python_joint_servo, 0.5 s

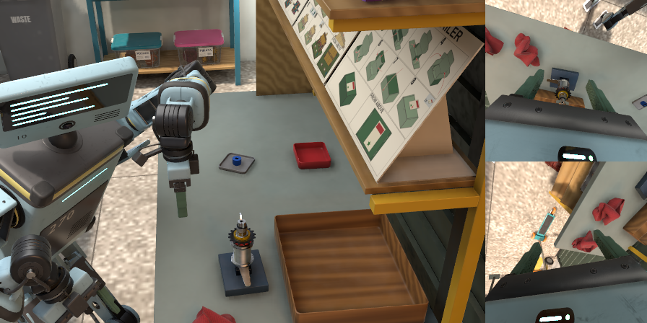R joints 91 65 -30 117 90 -103 59, 474 -335 170, 32 23 -92, 17 94 30, 101. L joints 156 8 -97 77 -55 97 -75, 472 -4 272, 0 0 -100, -59 81 0, 82. Torso joints 379. Base. Camera 1126 -899 1062, -41 74 -53, 88 47 -1
right.servo_j([1.595, 1.129, -0.525, 2.043, 1.578, -1.797, 1.023])
right.gripper.move(0.101)
left.servo_j([2.716, 0.144, -1.688, 1.346, -0.956, 1.690, -1.311])
left.gripper.move(0.082)
torso.move(0.379)
base.move(0.000, 0.000, 0.000)

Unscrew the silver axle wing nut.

right.servo_j([1.634, 1.008, -0.559, 2.030, 1.479, -1.707, 0.214])
right.gripper.move(0.095)
left.servo_j([2.733, 0.217, -1.922, 1.278, -0.918, 1.591, -0.562])
left.gripper.move(0.059)
